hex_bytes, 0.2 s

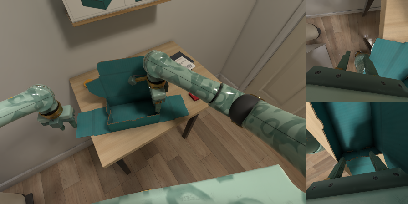R 10 519 361, -1 100 1, -22 -1 98, 70. L -366 588 281, -2 100 1, 97 2 22, 40. Base. Head -10 55. Camera 596, 0 82 57, 100 0 0

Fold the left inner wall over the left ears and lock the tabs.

8008008008008008005DF7FD843800800800800A2E800800800800800
